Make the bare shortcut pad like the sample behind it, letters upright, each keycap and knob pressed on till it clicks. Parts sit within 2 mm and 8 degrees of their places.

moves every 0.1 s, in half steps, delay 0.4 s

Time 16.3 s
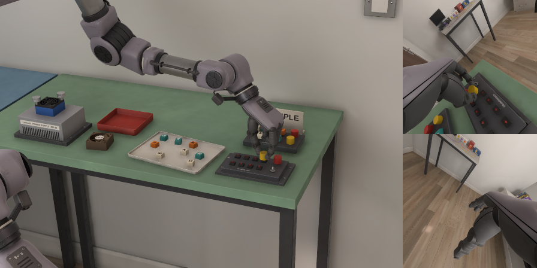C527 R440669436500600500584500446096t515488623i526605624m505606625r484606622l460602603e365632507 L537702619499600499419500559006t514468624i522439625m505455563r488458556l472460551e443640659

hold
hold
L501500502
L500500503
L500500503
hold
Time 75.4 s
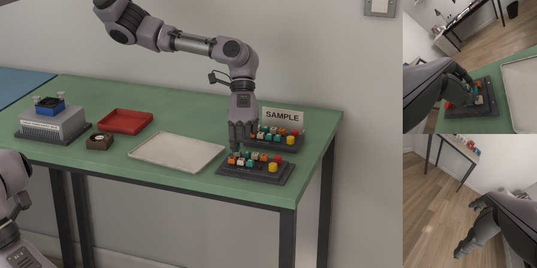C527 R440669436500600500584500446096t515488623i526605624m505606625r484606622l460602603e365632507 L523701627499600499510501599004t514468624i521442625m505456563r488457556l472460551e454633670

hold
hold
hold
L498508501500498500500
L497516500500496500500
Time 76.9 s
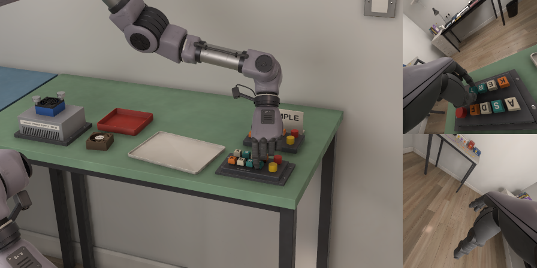C527 R440669436500600500584500446096t515488623i526605624m505606625r484606622l460602603e365632506 L531707620500600500512500599004t514468624i521442625m505456563r488457556l472460551e463630655

L500498500t500501500i500499500
hold
Lt500501500i500499500
L500500500
Lt500504500i500496500
hold
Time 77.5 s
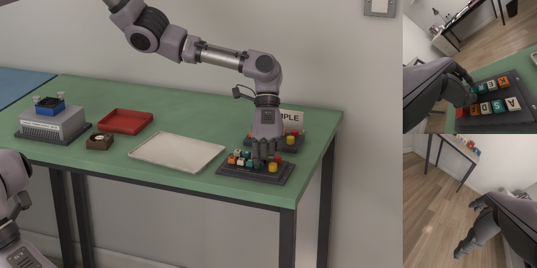C527 R440669436500600500584500446096t515488623i526605624m505606625r484606622l460602603e365632506 L531707620500600500512500599007t514470624i522440626m505456563r488457556l472460551e463630655

Li500496500m500501502r500501502l500501502
L500498500t501500500m500501506r500502506l500501504
L500490500m500502507r500503506l500501504
L500484500i500499500m500500506r500502507l500501505
L500480500m500499505l500501504
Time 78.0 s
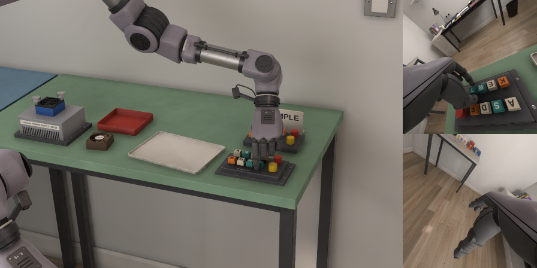C527 R440669436500600500584500446096t515488623i526605624m505606625r484606622l460602603e365632506 L531707620500600500512500599013t514474624i522435626m505456564r488457557l472461552e463630655

L500478500m500499504r500500503l500501503
L500472500497496500500r500500502
L504470499494490502500l500500501
L513476500487478503500
L520486500480466503500
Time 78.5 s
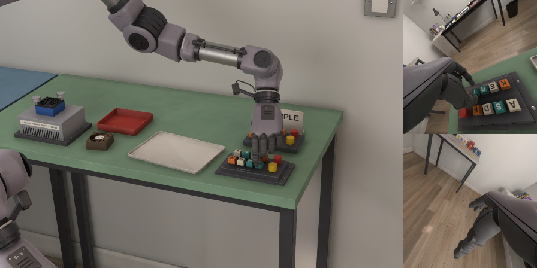C527 R440669436500600500584500446096t515488623i526605624m505606625r484606622l460602603e365632506 L531703620500600500512500599013t515473624i522434626m505456573r489460565l473462558e462630658

L520496500474458503500
L522500498470452501500
L522500498470452498500
L522502498472456497500
L516502498479466496500
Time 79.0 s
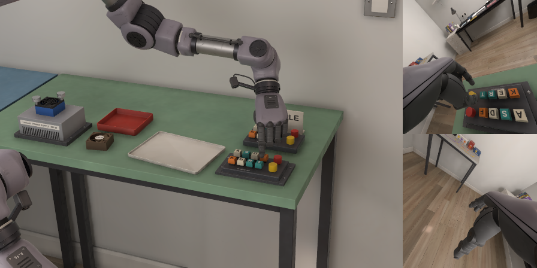C527 R440669436500600500584500446096t515488623i526605624m505606625r484606622l460602603e365632506 L535697619500599483484516597013t515473624i522434626m505456574r489460566l473462559e459630666

L509502498486478495500
L504500499493490498500
L502500499499496498500
hold
hold
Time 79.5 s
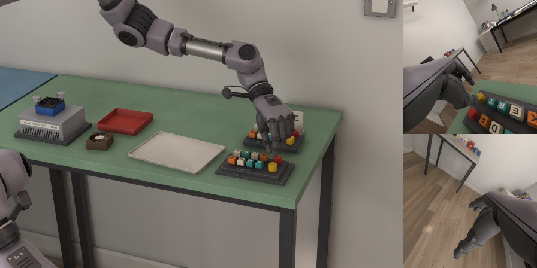C527 R440669436500600500584500446096t515488623i526605624m505606625r484606622l460602603e365632506 L539698618510594467457534583013t515473624i522434626m505456574r489460566l473462559e453632673

hold
hold
Lt504499500i500495501m500500502
Lt527487498i502475500m500501515r500501507l500501502
Lt546467486i505453493m500472545r500492533l501502514
Lt546450469i507435475m500419544r497450553l496478540
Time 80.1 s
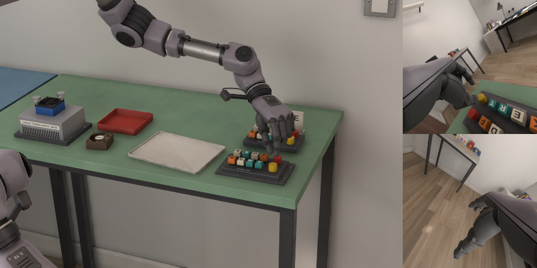C527 R440669436500600500584500446096t515488623i526605624m505606625r484606622l460602603e365632506 L540698618511594466455535582013t515473624i522434626m505456574r489460566l473462559e452632673

Lt521442457i505453476m500398514r492406531l487434536
Lt496454464i503475482m500424486r491406496l483420512
Lt486473480i501492493r494443476
Lt492493496i500501501m500494495
Lt496506506i497523518m500521513r500504503l499497497
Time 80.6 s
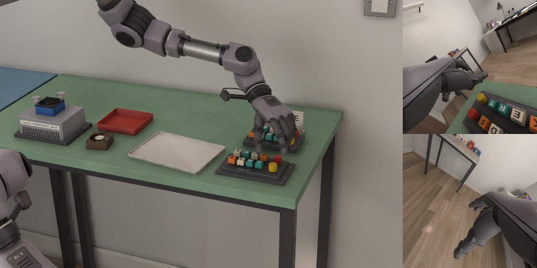C527 R440669436500600500584500446096t515488623i526605624m505606625r484606622l460602603e365632506 L540698618511594466455535582033t571424595i529368608m505384625r486413622l469440601e452632673

Lt493521512i494556528m500569514r505549522l504520511
Lt483534510i492577520m500596481r508591502l513561507
Lt470544501i494564506m500575454r507589463l515573481
Lt470538494m500533455r504551451l510554460
Lt482522494r501514468
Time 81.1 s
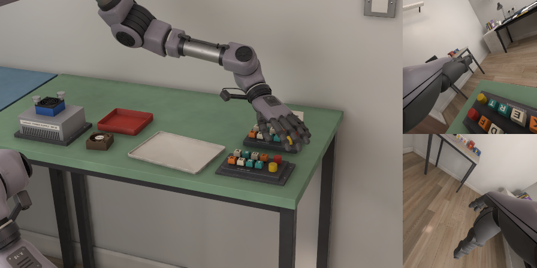C527 R440669436500600500584500446096t515488623i526605624m505606625r484606622l460602603e365632506 L540698618511594466455535582008t557406583i527384620m505382624r482371611l458388595e452632673

Li500504499m500501493r500502491
Lt496504498i500504499r500500494l500501494
L500508500i500504499l500499496
L500526500i500504499
L500534500
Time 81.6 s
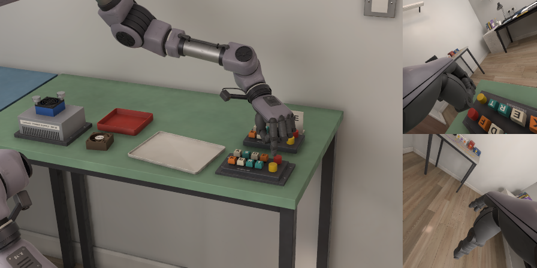C527 R440669436500600500584500446096t515488623i526605624m505606625r484606622l460602603e365632506 L540698618511594466455535582000t524453582i521448626m505456576r489461571l473463564e452632673

L500528500r500500499l500500499
L500524503
L498526507
L496526508
L491532512
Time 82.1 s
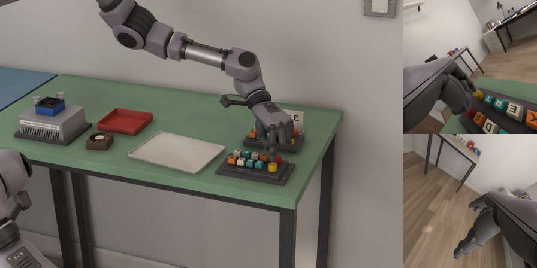C527 R440669436500600500584500446096t515488623i526605624m505606625r484606622l460602603e365632506 L540703618511594466455535582000t521456581i520453624m505457575r489460567l473462560e454632670

L491534512503500500500
L493534511
L494520505i500501500
L499494498
L484482502
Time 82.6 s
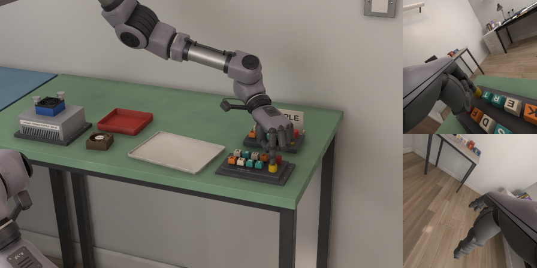C527 R441669436500600500584500446096t515488623i526605624m505606625r484606622l460602603e365632507 L540705618511593464456537582000t521456581i521452625m505457575r489460566l473462559e455632669

L455484515i500502499
L447500523
L470514513i500499500
L494518502i500498501
L498524504i500498501
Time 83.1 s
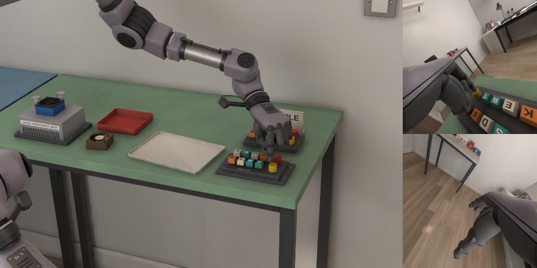C527 R440669436500600500584500446096t515488623i526605624m505606625r484606622l460602603e365632506 L535702620511593466456535582000t521456581i520454624m505457575r489460566l473462559e450633675

L495526509
L493532511i500498501
L492534509
L492534509
L494518505
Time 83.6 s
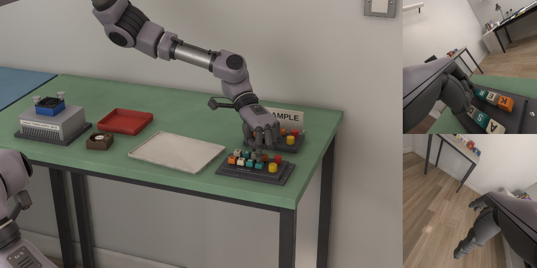C527 R440669436500600500584500446096t515488623i526605624m505606625r484606622l460602603e365632506 L532705622511593465456536582000t521456581i520453625m505457575r489460566l473462559e447633677

L498494497
L490482497
L472482507i500502499
L467496513
L478512507i500499500
